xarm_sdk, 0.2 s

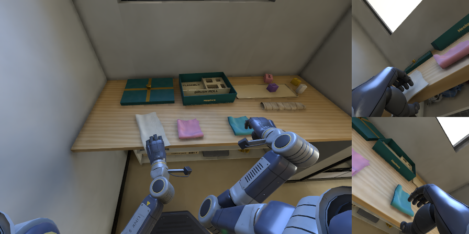R 418 -337 948, 24 -19 -95, 96 -7 26, 50, tips 15 14 125, 21 79 125, 4 80 125, -13 79 122, -27 82 109. L 445 58 843, 63 12 -77, -76 -14 -64, 40, tips 15 -19 124, 21 -75 125, 4 -74 126, -12 -74 122, -28 -77 109. Base. Camera 111 -5 1415, 67 -4 -74, -5 -100 0
right.set_servo_cartesian([417.9, -337.5, 948.3, 164.6, 9.7, 83.4])
right.set_gripper_position(444)
right.move_thumb(14.8, 14.3, 124.5)
right.move_index(21.0, 79.3, 125.4)
right.move_middle(3.7, 79.6, 125.4)
right.move_ring(-12.6, 79.2, 122.0)
right.move_little(-27.5, 81.8, 109.2)
left.set_servo_cartesian([445.0, 58.1, 843.2, -140.2, 0.1, -79.7])
left.set_gripper_position(357)
left.move_thumb(14.9, -19.3, 124.3)
left.move_index(21.3, -74.8, 125.5)
left.move_middle(3.6, -74.4, 125.5)
left.move_ring(-12.4, -74.5, 121.6)
left.move_little(-27.6, -76.5, 109.3)
base.move(0.0, 0.0, 0.0)

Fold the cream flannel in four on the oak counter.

right.set_servo_cartesian([417.7, -337.5, 948.3, 164.6, 9.7, 83.4])
right.set_gripper_position(447)
right.move_thumb(14.9, 14.0, 124.5)
right.move_index(21.0, 79.5, 125.4)
right.move_middle(3.7, 79.7, 125.4)
right.move_ring(-12.6, 79.4, 122.0)
right.move_little(-27.3, 81.4, 109.1)
left.set_servo_cartesian([443.0, 60.6, 842.8, -140.1, -0.2, -80.1])
left.set_gripper_position(297)
left.move_thumb(14.9, -23.4, 123.8)
left.move_index(21.3, -71.6, 125.0)
left.move_middle(3.6, -72.3, 125.0)
left.move_ring(-12.4, -70.9, 121.6)
left.move_little(-27.6, -72.9, 109.3)
base.move(-0.1, -0.1, 0.0)
